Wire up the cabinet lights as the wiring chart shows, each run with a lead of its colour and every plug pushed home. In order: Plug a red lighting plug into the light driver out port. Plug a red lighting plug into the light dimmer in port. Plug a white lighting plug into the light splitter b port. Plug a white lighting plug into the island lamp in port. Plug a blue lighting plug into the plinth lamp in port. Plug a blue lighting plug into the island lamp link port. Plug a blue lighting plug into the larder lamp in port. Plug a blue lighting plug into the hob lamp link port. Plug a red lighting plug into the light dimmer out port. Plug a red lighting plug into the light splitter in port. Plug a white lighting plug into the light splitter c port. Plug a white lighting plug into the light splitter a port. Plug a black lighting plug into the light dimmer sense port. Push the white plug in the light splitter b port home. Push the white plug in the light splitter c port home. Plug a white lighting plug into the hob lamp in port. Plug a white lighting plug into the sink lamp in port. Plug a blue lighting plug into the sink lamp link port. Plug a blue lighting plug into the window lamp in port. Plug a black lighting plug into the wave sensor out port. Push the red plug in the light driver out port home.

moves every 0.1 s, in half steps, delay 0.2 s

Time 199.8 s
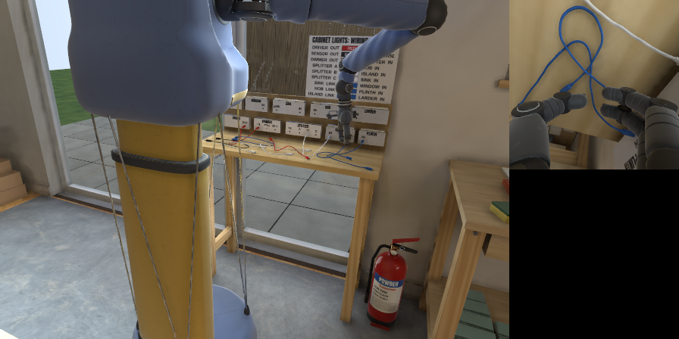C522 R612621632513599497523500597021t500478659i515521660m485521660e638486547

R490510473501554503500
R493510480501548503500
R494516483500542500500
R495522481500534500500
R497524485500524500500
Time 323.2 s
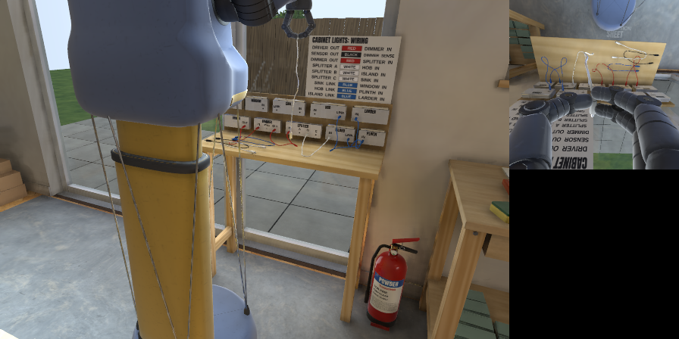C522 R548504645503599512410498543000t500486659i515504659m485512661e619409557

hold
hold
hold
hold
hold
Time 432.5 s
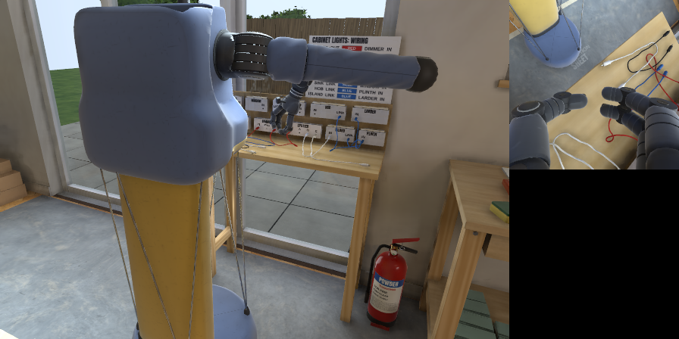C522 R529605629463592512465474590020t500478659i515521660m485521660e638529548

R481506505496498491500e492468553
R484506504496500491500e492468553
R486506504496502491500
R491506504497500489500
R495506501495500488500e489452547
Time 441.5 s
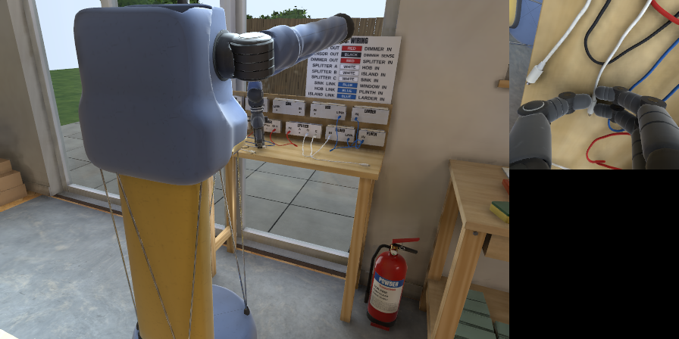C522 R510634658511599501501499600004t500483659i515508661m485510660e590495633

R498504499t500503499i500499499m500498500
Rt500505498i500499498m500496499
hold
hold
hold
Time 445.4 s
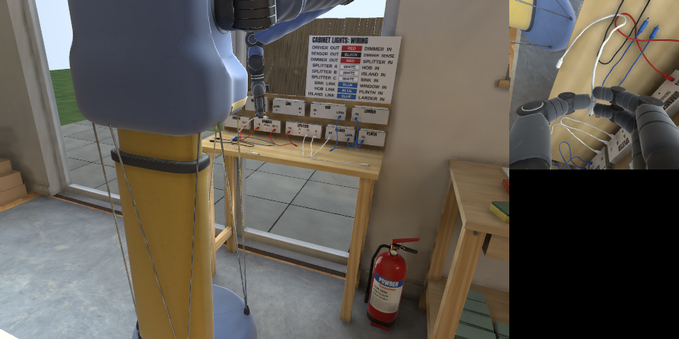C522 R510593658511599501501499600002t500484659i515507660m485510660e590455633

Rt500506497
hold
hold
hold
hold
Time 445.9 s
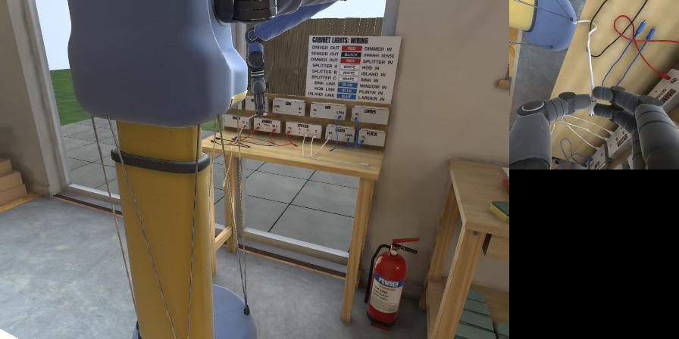C522 R510592658511599501501499600001t500485659i515507660m485510660e590453633

hold
hold
R497492501500496500500t500507496m500493497
R497482501500492500500t500510494i500492495m500491495
R497472501500488500500t500511494m500490495
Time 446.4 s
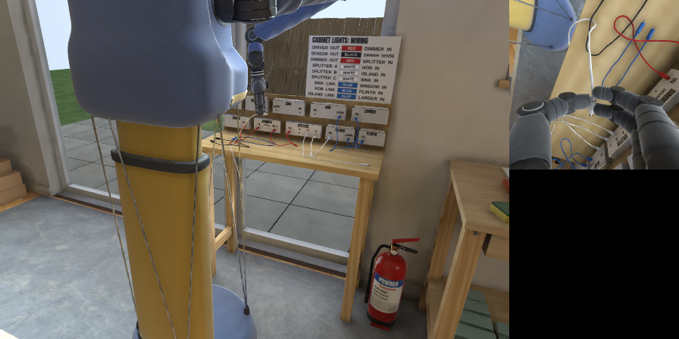C522 R510591658511599501499499600001t500485659i515507660m485510661e590453633

R496462500498482499500
R496442502498472499500i500492495e499448486
R494426506498464499500e503434479
R496410507498456499500t500512493i500491495m500489494e503424472
R497400505497450498500t500513492i500490494m500487493e501420466
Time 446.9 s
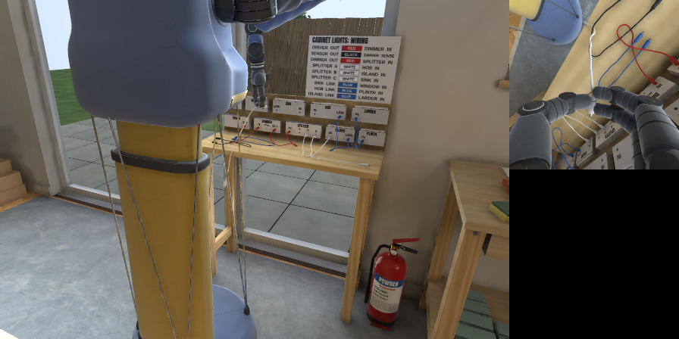C522 R510576659511599503474500597001t500485659i515506660m485510661e590442630

R496394507497448498500t500514491i500489493e499416462
R495394509497448498500t500515491i500488493m500486492e499418458
R495392509497448498500e501420454
R496394507497448498500e501426452
R495394509497450498500e502428450
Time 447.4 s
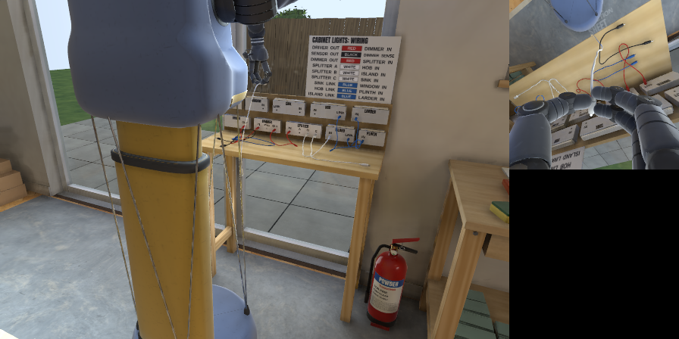C522 R509547661510599506432503573000t500485659i515505660m485510661e590420619

R494400506497450498500e497430450
R494412506498456499500e483414446
R495428504499464497500e478420450
R495444504499474497500e489448463
R496462502498482499500e498474476
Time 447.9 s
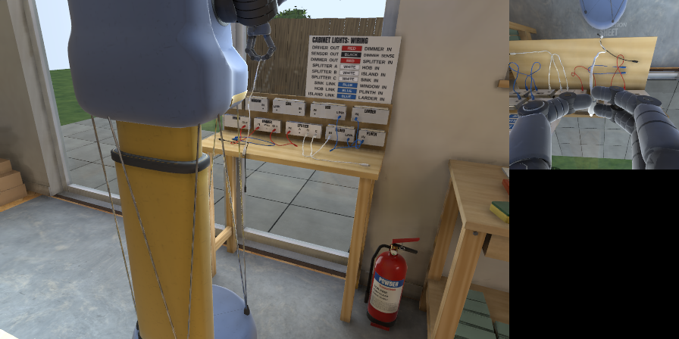C522 R509525663509599509410505543000t500485659i515505660m485510661e587399606

R499480502500490500500
hold
hold
hold
hold
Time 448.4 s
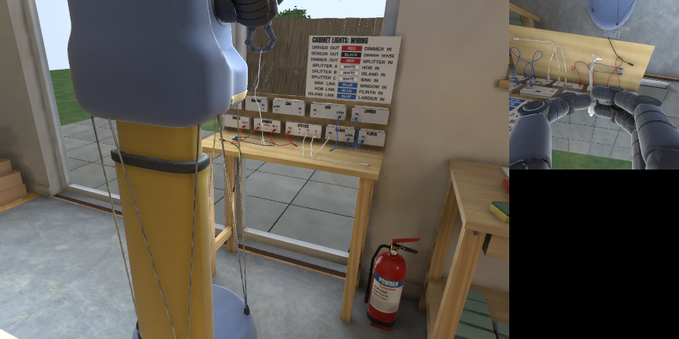C522 R509519664509599510406505535000t500485659i515505660m485510661e587395602

hold
hold
R495502497
hold
hold
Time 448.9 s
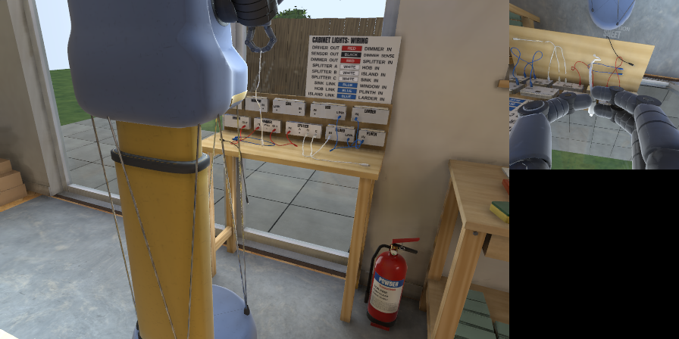C522 R509520663509599509406505535000t500485659i515505660m485510661e587395603

hold
hold
hold
hold
hold
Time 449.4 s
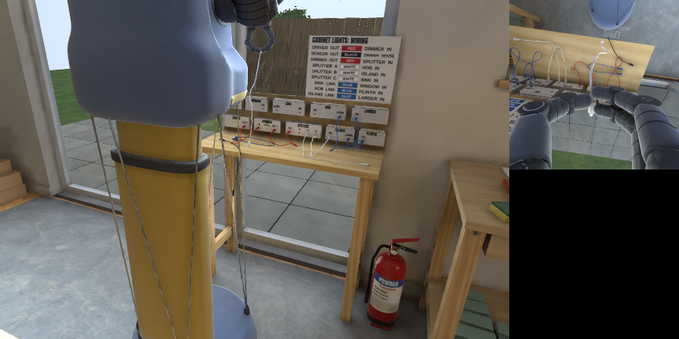C522 R509520663509599509406505535000t500485659i515505660m485510661e587395603

hold
hold
hold
hold
hold
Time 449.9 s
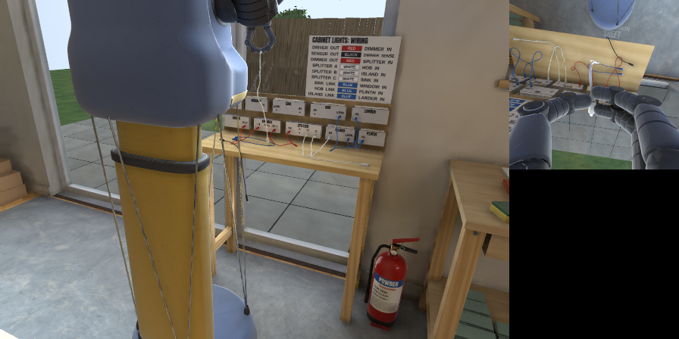C522 R508520663509599509406505535000t500485659i515505660m485510661e587395603

hold
hold
hold
hold
hold
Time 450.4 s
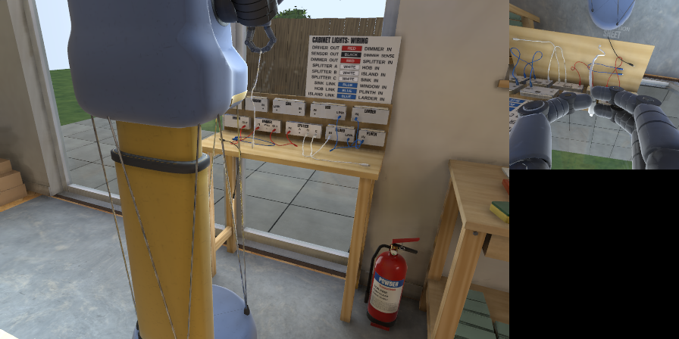C522 R509520663509599509406505535000t500485659i515505660m485510661e587395603

hold
hold
hold
hold
hold
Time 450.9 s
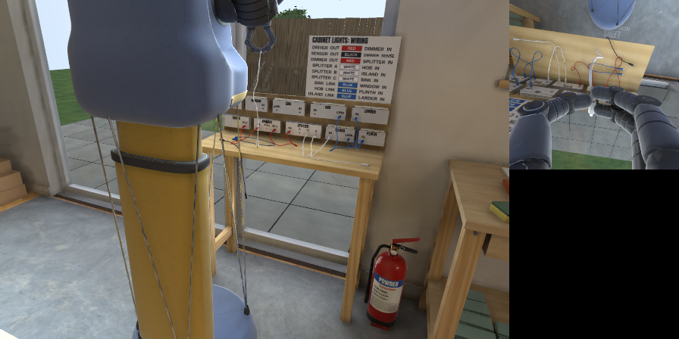C522 R509520663509599509406505535000t500485659i515505660m485510661e587395603

hold
hold
hold
hold
hold
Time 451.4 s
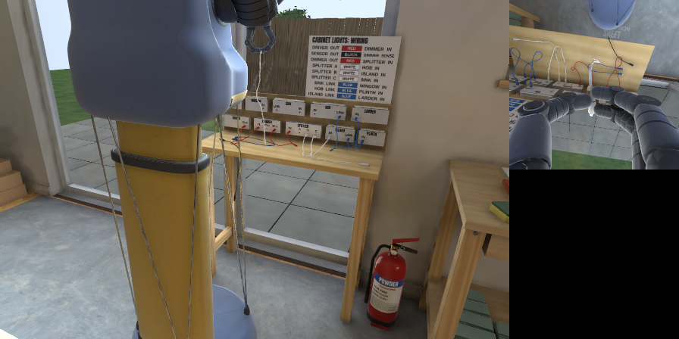C522 R509520663509599509406505535000t500485659i515505660m485510661e587395603

hold
hold
hold
hold
hold
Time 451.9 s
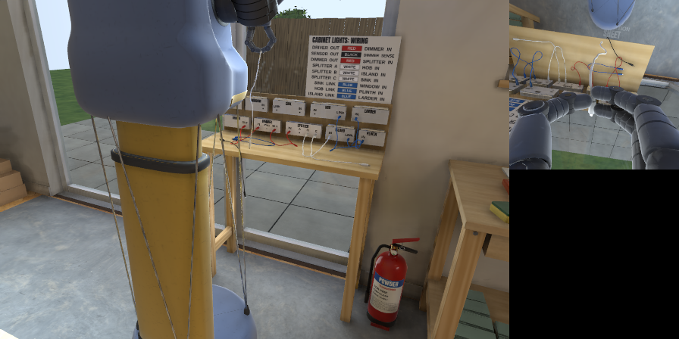C522 R509520663509599509406505535000t500485659i515505660m485510661e587395603

hold
hold
hold
hold
hold
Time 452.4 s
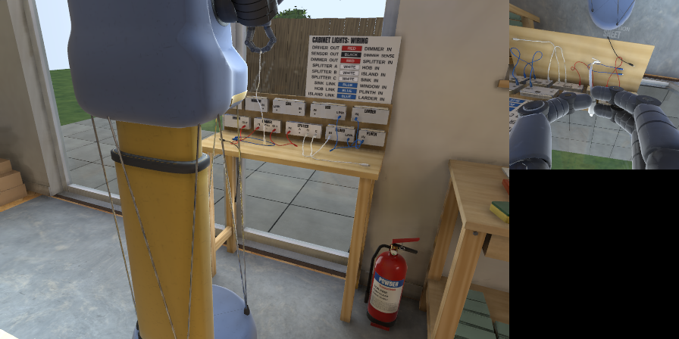C522 R508520663509599509406505535000t500485659i515505660m485510661e587395603

hold
hold
hold
hold
hold
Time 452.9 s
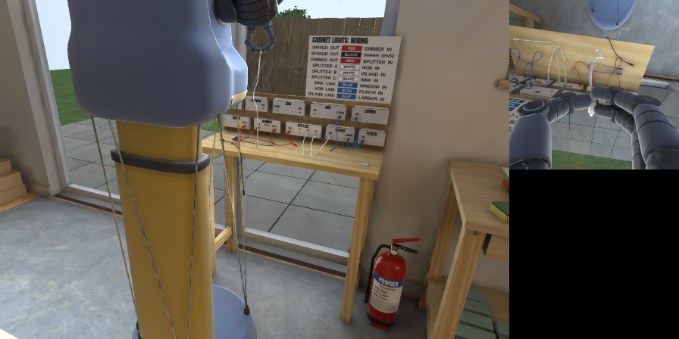C522 R509520663509599509406505535000t500485659i515505660m485510661e587395603

hold
hold
hold
hold
hold
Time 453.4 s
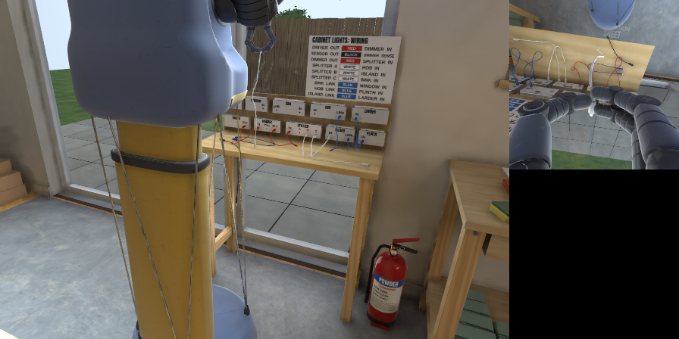C522 R509520663509599509406505535000t500485659i515505660m485510661e587395603

hold
R504504498
R514510496
R526516495
R537522492
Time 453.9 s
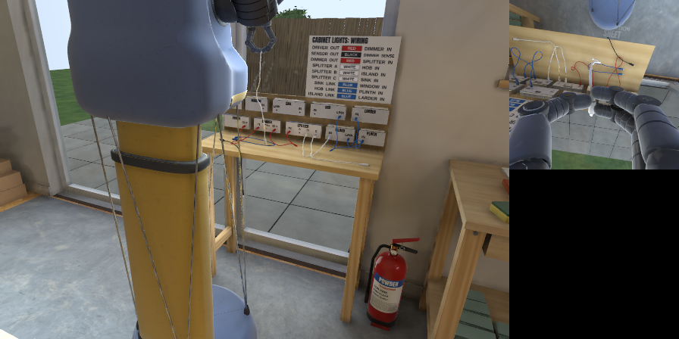C522 R510521663509599509406505535000t500485659i515505660m485510661e588396602

R551530488497500501500e540524475
R564538482e549528464
R574542474i500490494m500486493e557536455
R580548466t500516490i500489493m500485492e564542447
R578556467e562548450
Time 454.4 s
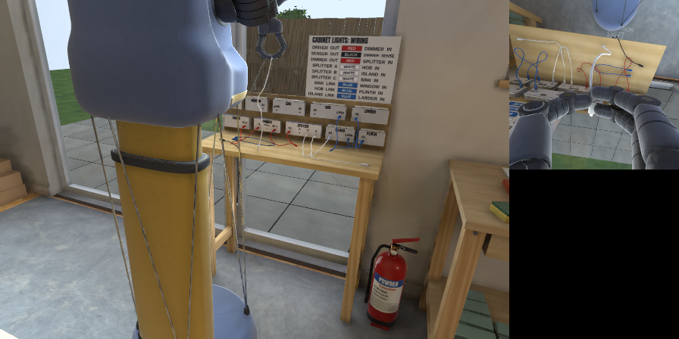C522 R526529659508599508406505535000t500485659i515505660m485510661e600404594

R572566468e558554457
R567574472m500484491e552556463
R565576476501500498500e548556466
R564580475e545558466
R564578475
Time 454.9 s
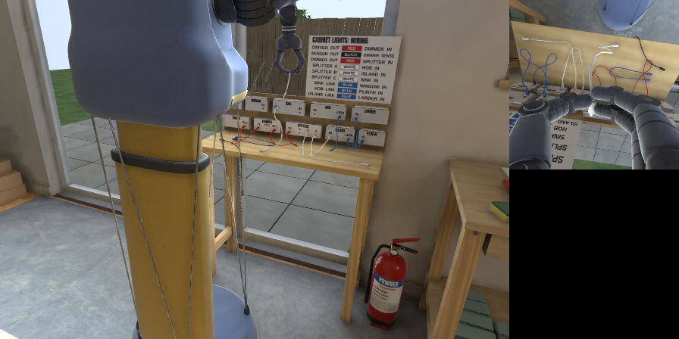C522 R548549651508599508406505535000t500485659i515505660m485510662e615418583

R564578475
R564578475
R560582477e538558460
R551586484e527554474
R534592497e515554502
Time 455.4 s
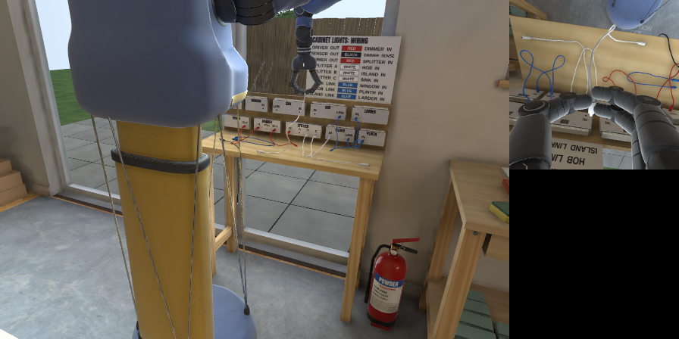C522 R564569646508599508406505535000t500486659i515504660m485510662e626435573

R512596512e507558527
R487594527e495554555
R464592537e483552576
R451586543e472550588
R449582547e467550587
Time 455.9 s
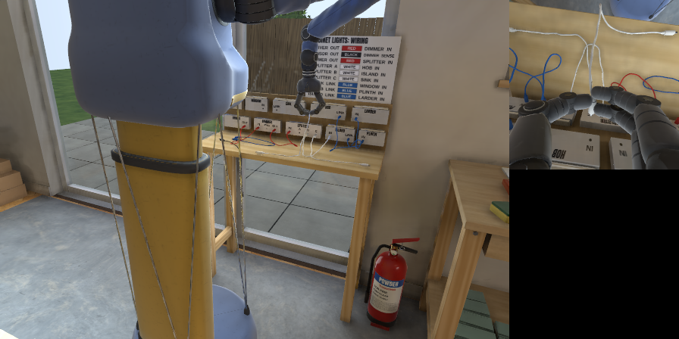C522 R565596651509599508407506535000t500486659i515504660m485510662e625449584

R452580553e465552584
R460578560
R476570565e483576545
R488556567e495588520
R498542555
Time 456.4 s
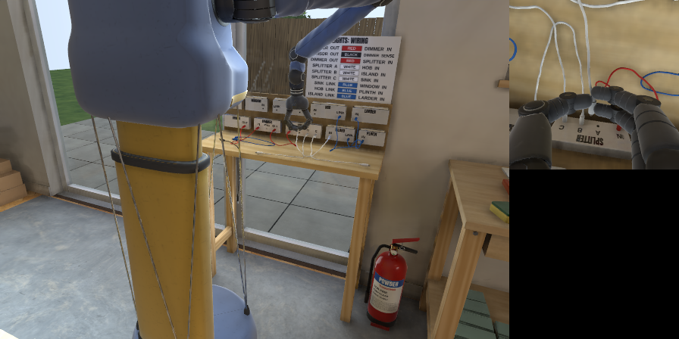C522 R557615665509599507407506535000t500486659i515504660m485510662e617465605

R500530544
R500514535e501532503
R498512522e504528498
R501508510t500515491i500490494m500485492e503514499
R499504506t500516490i500489493m500484491e502504501
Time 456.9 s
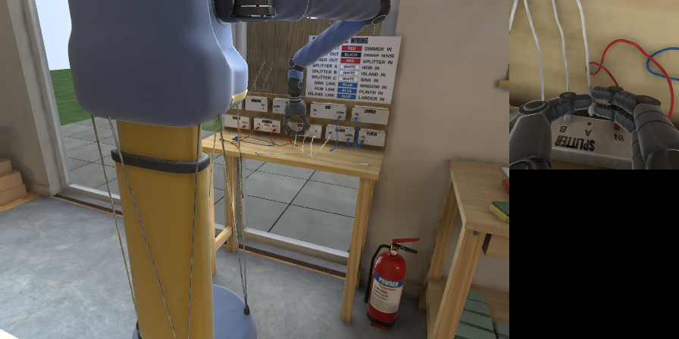C522 R557622676509599508407506535000t500486659i515504660m485510662e615477608

R497504501t500515491i500490494m500485492e501506498
R498498503t500513492i500491495m500487493e502496501
Rt500512493i500492495
hold
hold
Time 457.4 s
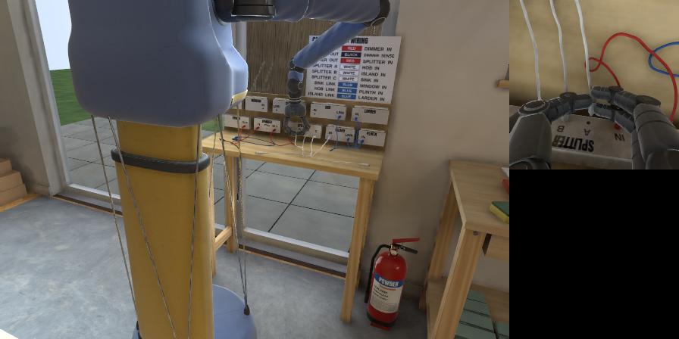C522 R558623677509599508407506535000t500486660i515504661m485510662e615477609

hold
hold
hold
hold
R500498500
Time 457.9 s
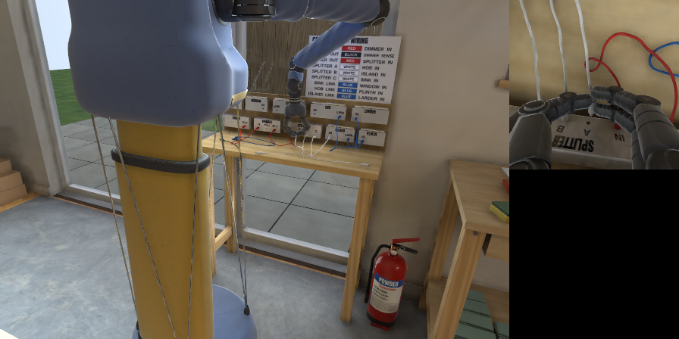C522 R558623677509599508407506535000t500486660i515504661m485510662e615477609

hold
R498500499
hold
hold
hold
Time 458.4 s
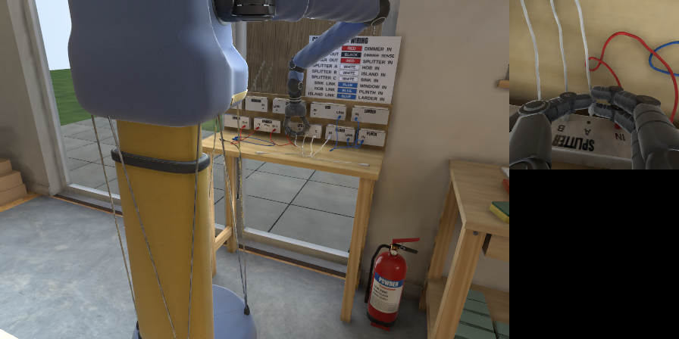C522 R558623677509599508407506535000t500486660i515504661m485510662e615477609

hold
hold
hold
hold
hold
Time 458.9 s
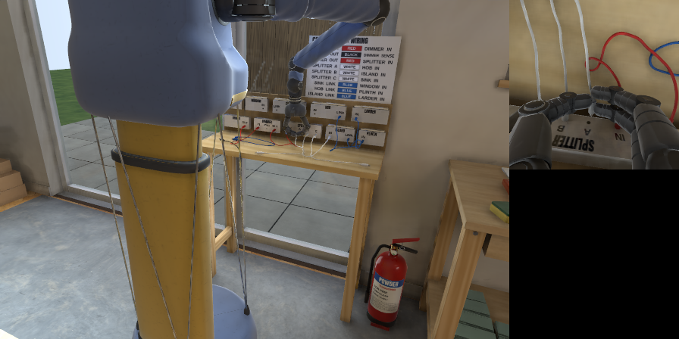C522 R558623677509599508407506535000t500486660i515504661m485510662e615477609

hold
hold
hold
hold
hold
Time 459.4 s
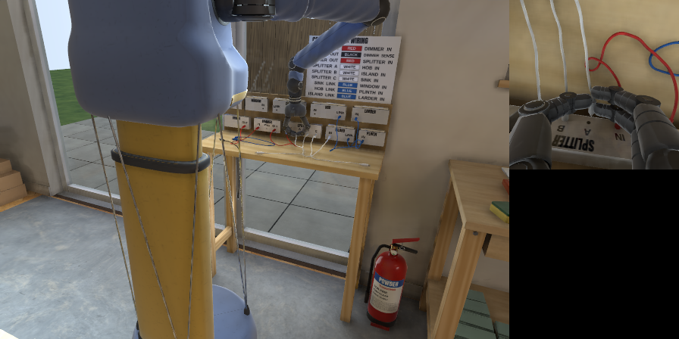C522 R558623677509599508407506535000t500486660i515504661m485510662e615477609

hold
hold
hold
hold
hold
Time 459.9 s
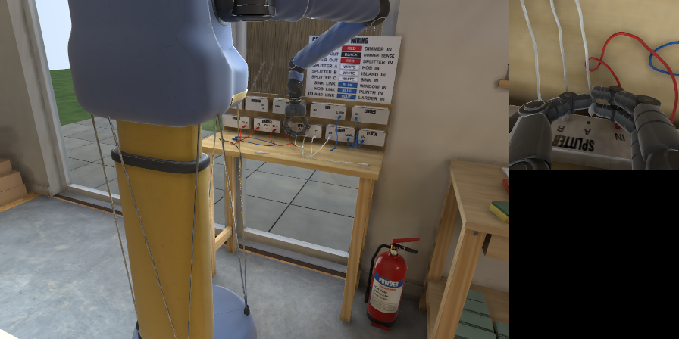C522 R558623677509599508407506535000t500486660i515504660m485510662e615477609

hold
hold
hold
R500500500502500501500t500513491i500491494m500486492
R502498504504500500500t500514491
